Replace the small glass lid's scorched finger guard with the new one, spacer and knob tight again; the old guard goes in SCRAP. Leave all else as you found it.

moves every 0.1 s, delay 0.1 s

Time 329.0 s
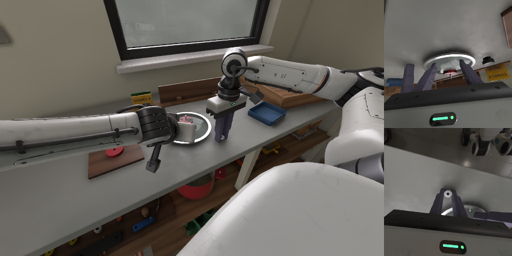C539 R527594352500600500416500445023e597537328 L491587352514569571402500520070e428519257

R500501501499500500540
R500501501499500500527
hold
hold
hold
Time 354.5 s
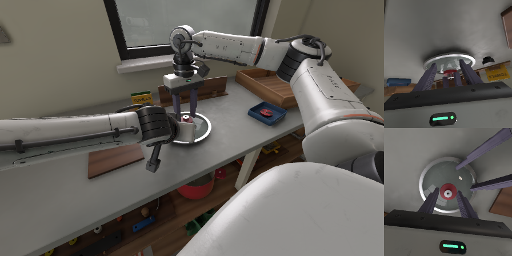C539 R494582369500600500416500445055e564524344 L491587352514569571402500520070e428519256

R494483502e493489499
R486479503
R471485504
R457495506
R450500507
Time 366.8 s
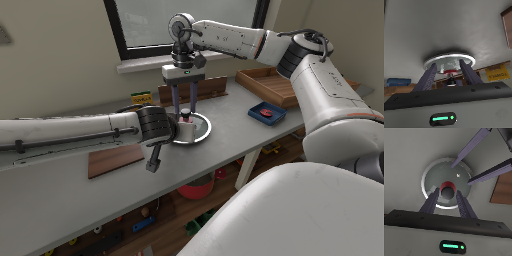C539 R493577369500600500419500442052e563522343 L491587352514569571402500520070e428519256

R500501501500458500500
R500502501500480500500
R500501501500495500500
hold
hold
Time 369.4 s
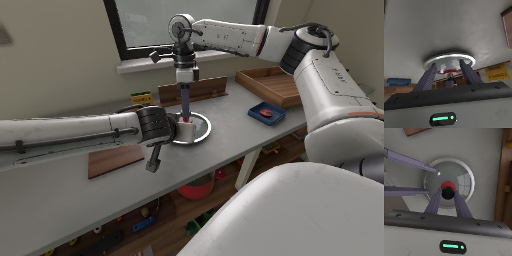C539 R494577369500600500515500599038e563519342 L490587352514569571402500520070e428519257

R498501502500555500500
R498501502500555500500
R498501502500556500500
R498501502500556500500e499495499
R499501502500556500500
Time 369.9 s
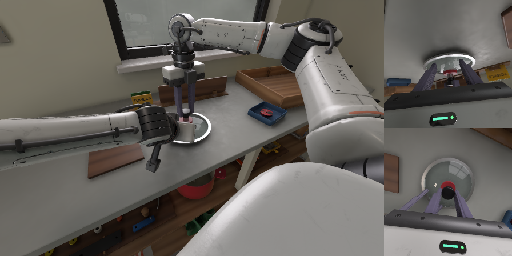C539 R494577369500600500593500537038e563516342 L490587352514569571402500520070e428518257

R499501502500556500500
R499501503500556500500
R499501503500555500500e499494498
R499501503500555500500
R499501502500556500500
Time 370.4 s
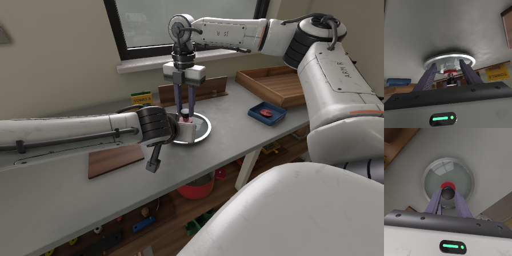C539 R493577369500600500579500439038e563514341 L490587352514569571402500520070e428519257

R500501502500556500500
R500501502500555500500e499493498
R500501502500555500500
R500501502500543500500
R500501502500521500500
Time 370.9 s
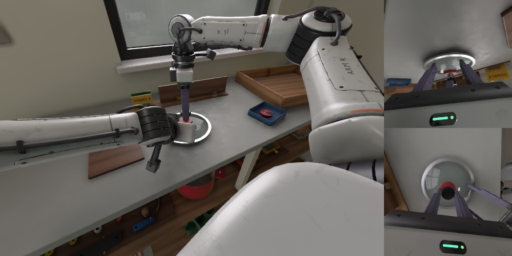C539 R493577369500600500494500400038e563512340 L491588352514569571402500520070e428519257

hold
hold
R500501502500500500514
hold
hold
R500501501
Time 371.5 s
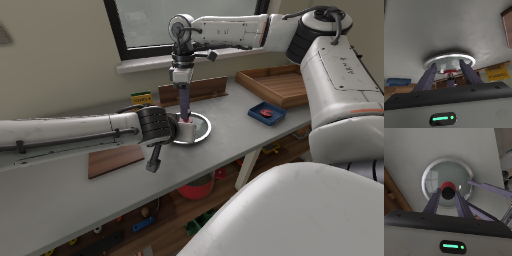C539 R493577369500600500489500401052e563512340 L491588352514569571402500520070e428519257

R500501500500496500500
R500501501500477500500
R500501501500456499500
R500502501500446499500e499503501
R499501501499445500500
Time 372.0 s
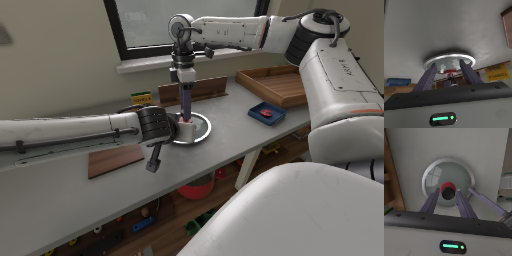C539 R493577369500600501533500405052e563513341 L490588352514569571402500520070e428519257

R500501501499445500500
R500501501500444500500
R500501501500444500500e501503501
R500501501500445500500
R500502501500445500500
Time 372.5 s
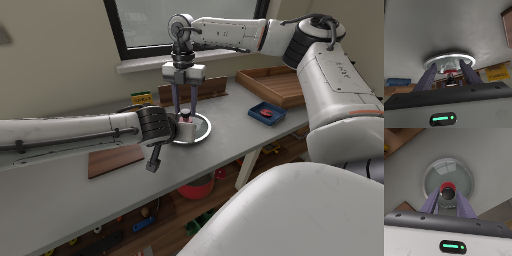C539 R493577369500600500600500491052e563515341 L490587352514569571402500520070e428519257

R500502501500444500500
R500501501499444500500e500502500
R500501501499444500500
R499500501500445500500
R500501501500445500500
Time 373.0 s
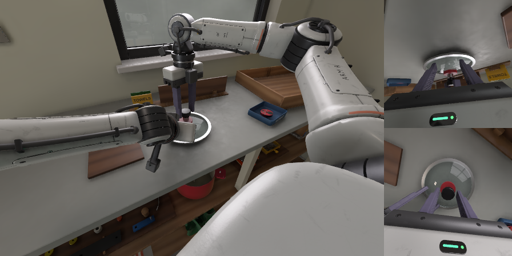C539 R493577369500600500558500581052e563517342 L491587352514569571402500520070e428518256

R500501501500444500500e500502501
R500502501499444500500
R499501501499445500500
R500501501500445500500
R500501501500444501500e501501500
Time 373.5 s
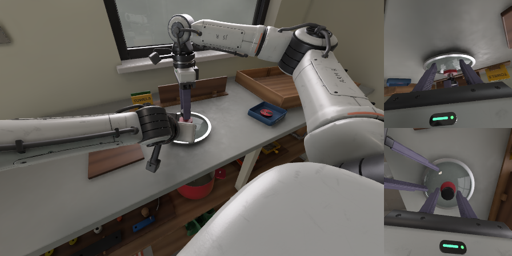C539 R493577369500600500469500595052e563519343 L490587352514569571402500520070e428519256

R500501501500444500500
R500501501500445500500
R500501501499445500500
R500501501499444500500
R500501501500444500500e500500500
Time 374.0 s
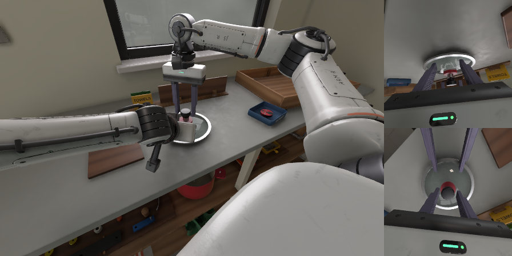C539 R493577369500600500401500510052e563521343 L490587352514569571402500520070e428518256

R500501501500445500500
R499501501500445500500
R499502502500445500500
R500501501500448500500
R501501501500468500500
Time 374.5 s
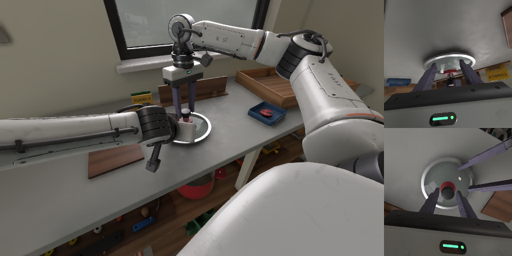C539 R493577369500600500439500421052e563523344 L491587352514569571402500520070e428518256

R500501501500489500500e501497499
hold
R499501501500500500500
R500501501500500500460
R500501501500500500460
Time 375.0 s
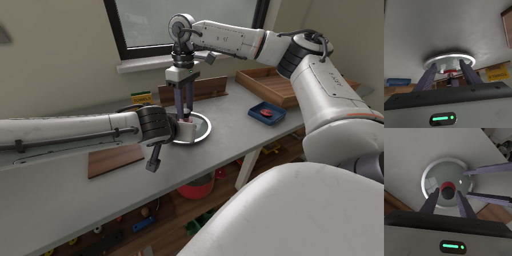C539 R493577369500600500447500415052e563522343 L490587352514569571402500520070e428518256

R500501501500500500460
R500501501500500500460
R500501501500504500500
R500501501500523500500
R500501501500543500500
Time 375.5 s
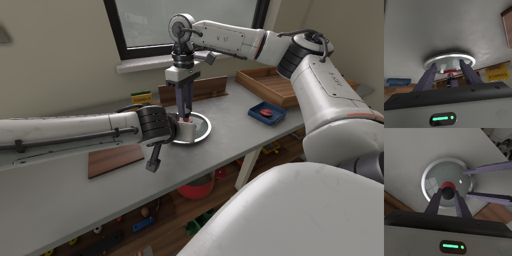C539 R493577369500600500436500423037e563522343 L490587352514569571402500520070e428518256

R500501501500553500500
R500501501499555500500e500496499
R500501501499556500500
R499501501499556500500
R499501501500555500500
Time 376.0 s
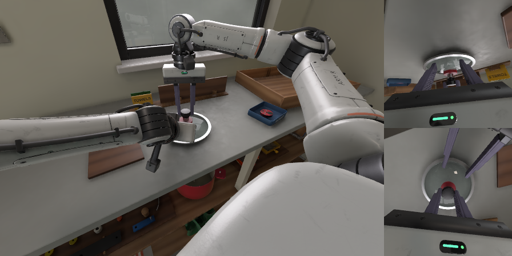C539 R494577369500600500401500515037e563521343 L490587352514569571402500520070e428519256

R499501501500555500500e500495499
R499501501500556500500
R499501501500556500500
R499501501500556500500
R498501501500556500500e498495499
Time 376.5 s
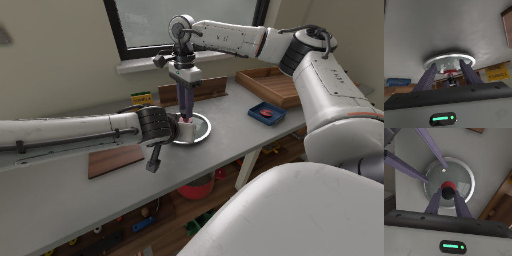C539 R494577369500600500463500593037e563520343 L490588352514569571402500520070e428519257

R498501501500555500500
R498501501500555500500
R498501502500556500500
R498501502500556500500e500495498
R498501502500555500500
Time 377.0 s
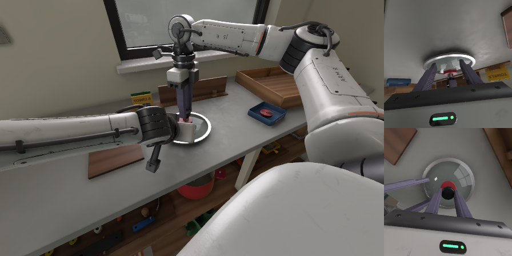C539 R494577369500600500562500579037e563517342 L490587352514569571402500520070e428519257

R498501502500555500500
R499501502501556500500
R499501502501556500500e500494498
R499501503501556500500
R499501503501556500500
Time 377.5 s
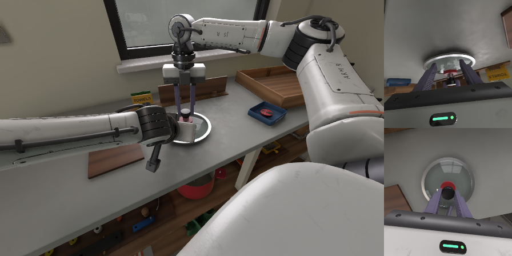C539 R493577369500600500599500487037e563515341 L490587352514569571402500520070e428519256

R499501503501556500500
R499501503500556500500e499493498
R500501502500555500500
R500501502500555499500
R500501502500555499500
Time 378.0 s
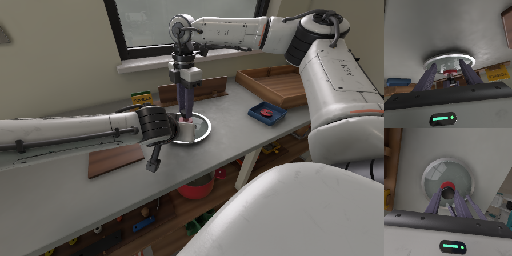C539 R493577369500600500539500408037e563513341 L491587352514569571402500520070e428519257

R500501502500551499500
R500501502500532499500
R500501502500512500500
hold
hold
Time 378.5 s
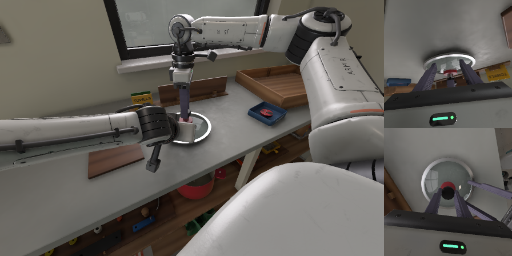C539 R493577369500600500490500401037e563512340 L490587352514569571402500520070e428519257

R500501502500500500515
hold
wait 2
R500501501500496500500
R500501500500477499500
R500501500500456499500e499501501
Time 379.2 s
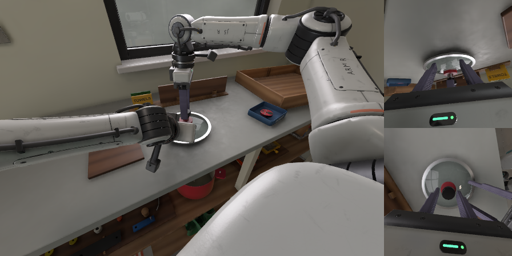C539 R493577369500600501496500400052e563512340 L490587352514569571402500520070e428519256

R500501501499447500500
R500501501499445500500
R500502501500444500500
R500501501500444500500e502503500
R500501501500445500500
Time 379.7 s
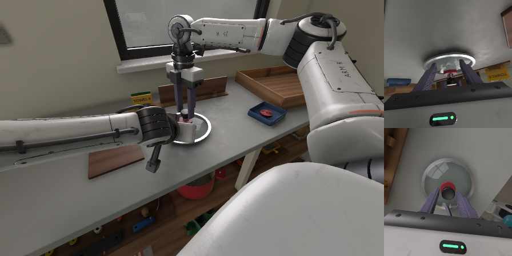C539 R493578369500600500582500443052e563515341 L490588352514569571402500520070e428519256

R499501501500445500500
R500501501499444500500
R500501501499444500500e500503501
R500501501500445500500
R499501501500445501500
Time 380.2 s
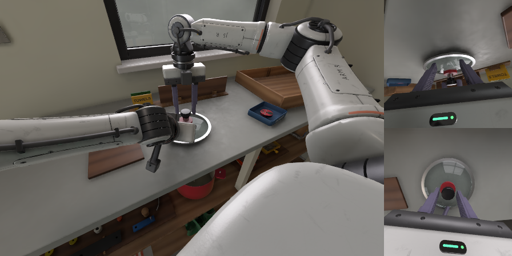C539 R493577369500600500591500542052e563517342 L490587352514569571402500520070e428518256

R500501501500444500500e500503501
R500501501500444500500
R500501501500444500500
R500502501499445500500e499502501
R500501501499445500500
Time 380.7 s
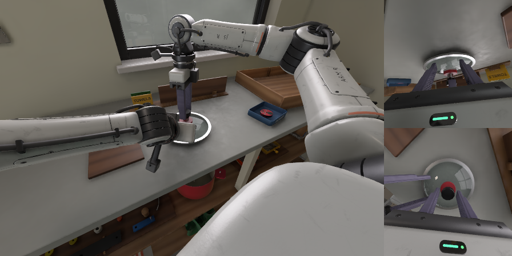C539 R494577369500600500509500600052e563519342 L491587352514569571402500520070e428519256

R499501501500444500500
R500501501500444500500
R500501501500445500500e500501500
R500501502500445500500
R500501501500444500500
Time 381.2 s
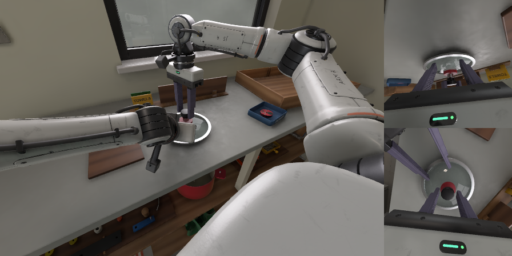C539 R493577369500600500419500559052e563520343 L491587352514569571402500520070e428519256

R500501501500444500500
R500501501500445500500e499501501
R500501501500445500500
R500501501500444500500
R500502501500445499500
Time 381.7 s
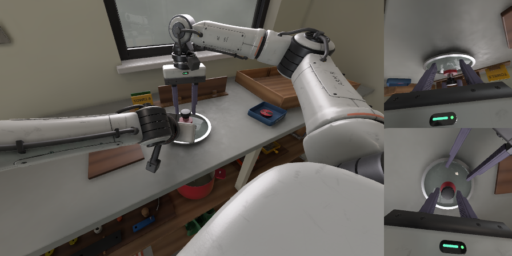C539 R494577369500600500409500460052e563522343 L490587352514569571402500520070e428519257

R499501501500449499500
R499501501500468500500e499499500
R500501501499488500500
hold
hold
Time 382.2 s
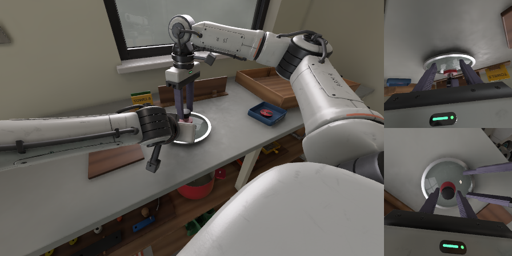C539 R493577369500600500448500415052e563522343 L491587352514569571402500520070e428519257

R500501501500501500460
R500501501500501500460
R500501501500500500460
R500501501500500500460
R500501501500504500500
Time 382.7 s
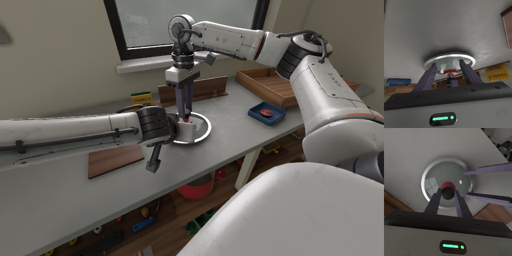C539 R493577369500600500447500415038e563522343 L490587352514569571402500520070e428519256

R500501501500523500500
R500501501500543500500
R500501501500553500500
R500501501500556500500e500495499
R500501501500556500500
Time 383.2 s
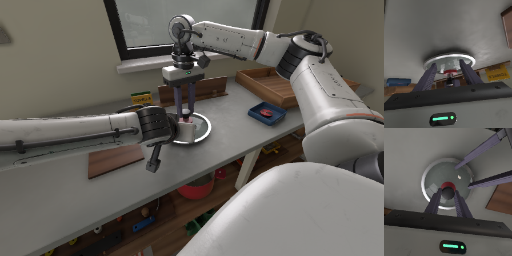C539 R493577369500600500407500464038e563522343 L490587352514569571402500520070e428519256

R499501501500555500500
R499501501500555500500
R499501501500556500500e499495499
R499501501500556500500
R499501501500556500500
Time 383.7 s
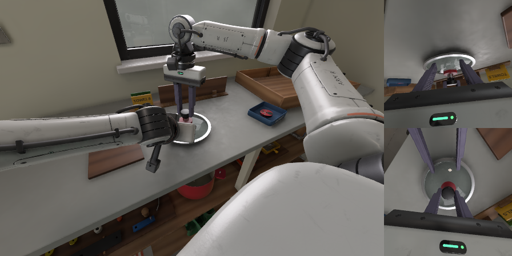C539 R494577369500600500416500554038e563520343 L490587352514569571402500520070e428519256

R499501501500556500500
R499501501500555500500e499495499
R498501501500555500500
R498501501500556500500
R498501502500556500500
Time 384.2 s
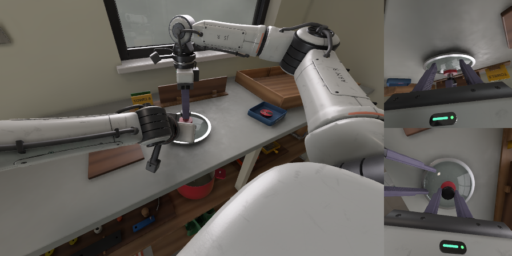C539 R494577369500600500514500599038e563518342 L490587352514569571402500520070e428519257

R498501502500555500500e498495499
R498501502500556500500
R499501502500556500500
R499501502500556500500e498495499
R499501502500555500500
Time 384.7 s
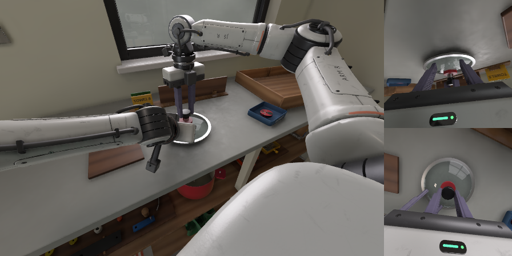C539 R494578369500600500593500537038e563516342 L490587352514569571402500520070e428519257

R499501502500555500500
R499501502500556500500
R499501502500556500500e499494498
R499501502500556500500
R500501502500556500500
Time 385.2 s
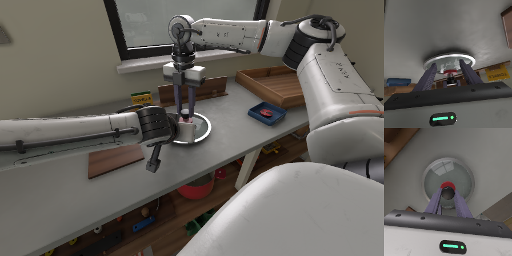C539 R493578369500600500579500439038e563514341 L490587352514569571402500520070e428519257

R500501502500556500500
R500501502500555500500e499494498
R500501502500551500500
R500501502500532500500
R500501502500512500500
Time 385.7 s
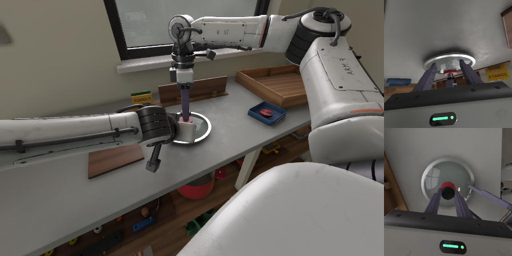C539 R493577369500600500500500400038e563512340 L491587352514569571402500520070e428519257

hold
hold
R500501502500500500514
hold
hold
R500501501
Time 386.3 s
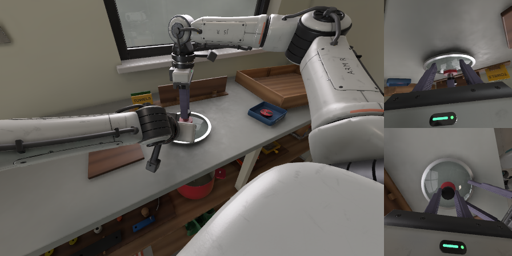C539 R493577369500600500489500401052e563512340 L490587352514569571402500520070e428518257

R500501500500497500500
R500501501500487500500
R500501501500475500500
R500502501500463500500
R500502501500454500500e499502501
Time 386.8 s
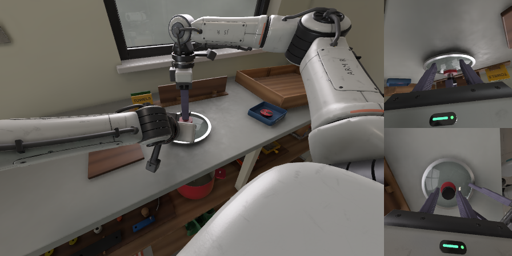C539 R493577369500600500515500401052e563513341 L490587352514569571402500520070e428518256

R500501501500451500500
R499501501500451500500
R500501501500450500500
R500501501500450500500
R500501501500450500500e499501501
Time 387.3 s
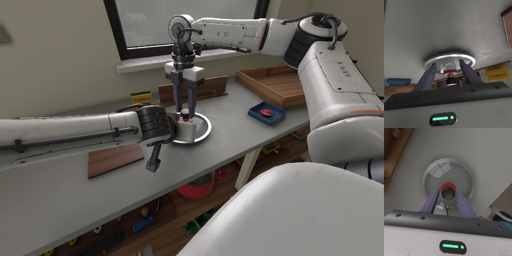C539 R493577369500600500588501452052e563515341 L490587352514569571402500520070e428518256

R500501501500452499500
R499501501500459500500
R500502501499468500500
R500501501500482500500
R500501501500494500500
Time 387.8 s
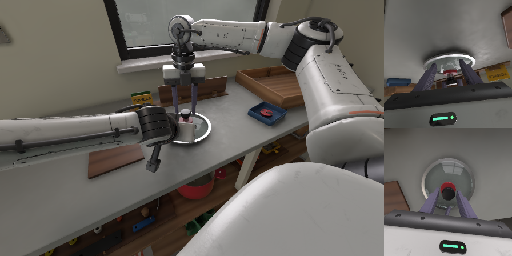C539 R493578369500600500597500524052e563516342 L491587352514569571402500520070e428519256

hold
hold
R500501501500501500460
R500501501500500500460
R500501501500500500460
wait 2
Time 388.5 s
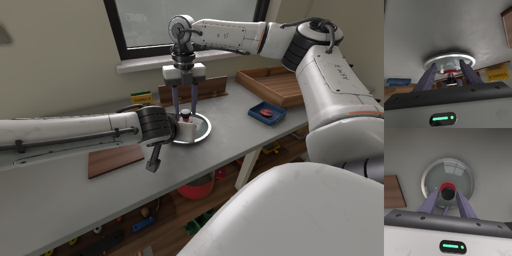C539 R493578369500600500597500526043e563516342 L490587352514569571402500520070e428519256

R499501501500500500490
R499501501500502500490
R499501501500515500490
R499501501500529500500
R499501501500535500500
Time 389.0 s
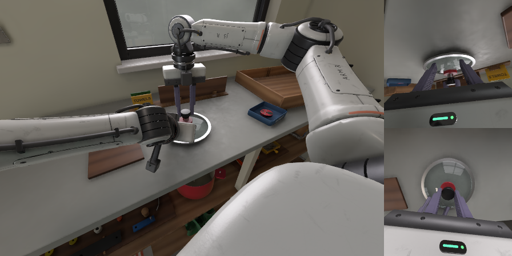C539 R493578369500600500599500517038e563516342 L490587352514569571402500520070e428519256

R499501501500533500500e499496499
R499501501500521500500
hold
hold
hold
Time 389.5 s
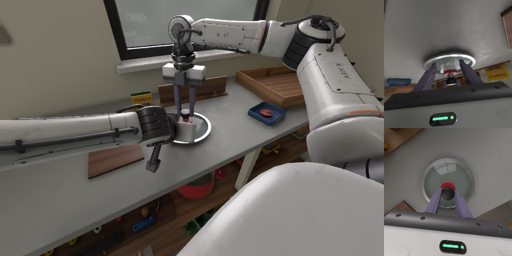C539 R494578369500600500596500473038e563515341 L490587352514569571402500520070e428519256

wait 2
R499501501500511500500
R499501501500523500500
R499501501500534500500
R499501501500540500500e499494498
R499501501500536500500
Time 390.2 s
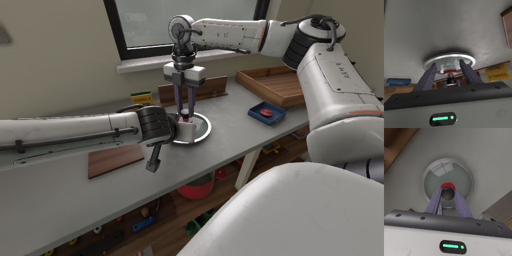C539 R494578369500600500579500438038e563514341 L490587352514569571402500520070e428519256

R499501501500528500500
R499501501500516500500
R499501501500506500500
hold
hold
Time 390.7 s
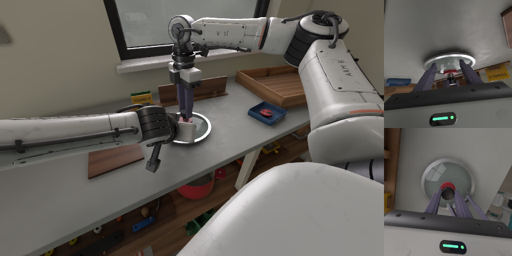C539 R494578369500600500554500416038e563513341 L490587352514569571402500520070e428518256

R499501501500513500500
R499501501500526500500
R499501501500530500500
R499501501500529500500
R499501502500519500500
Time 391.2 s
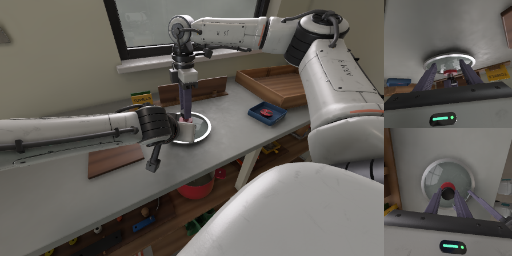C539 R494578369500600500523500403038e563513341 L490587352514569571402500520070e428519256

R498501502500509500500
hold
hold
R498501502500512501500
R498501502500520501500
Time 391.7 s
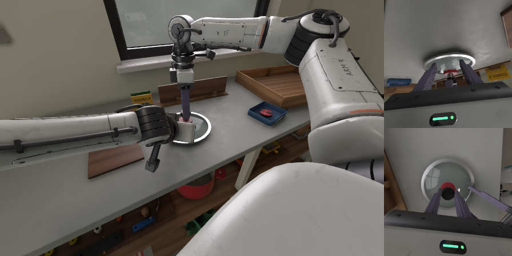C539 R494578369501600500510500400038e563513341 L490587352514569571402500520070e427519256

R498501502500516501500e500495498
hold
hold
hold
R498501502500502501540
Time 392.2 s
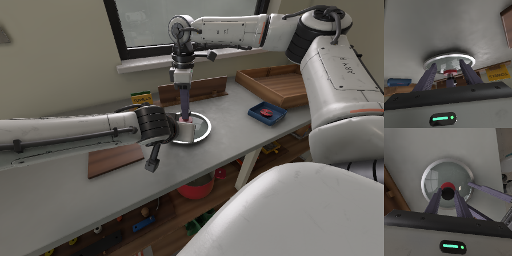C539 R494577369500600500494500400038e562511340 L490587352514569571402500520070e427519256

R498501502500502501540
R498501502500502501540
R498501502500502501540
R498501502500502501540
R500501501500501500531
hold
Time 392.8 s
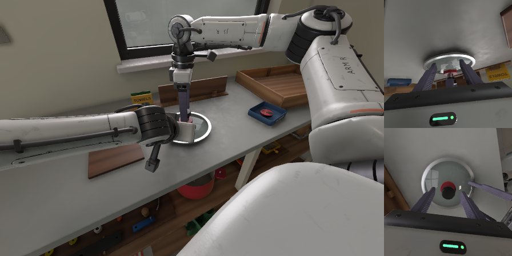C539 R493577369500600500492500400078e563511340 L490587352515569571402500521070e428519256

hold
hold
hold
R500498501 L500509499
R500493501 L500505499
R501483499 L500497498
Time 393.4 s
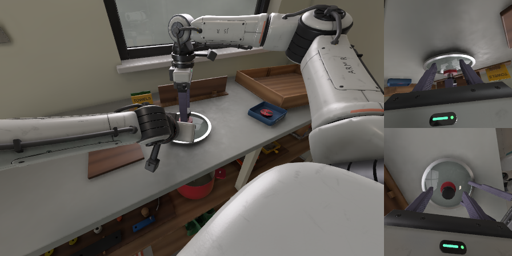C539 R493576369500600500492500400090e563511340 L490587352514570570402500520070e428518256

R502472497 L500485496
R503465494 L498474489
R504464491 L496471477e488476485
R505470491 L494475472e486476483
R504480493 L495480474e487481484
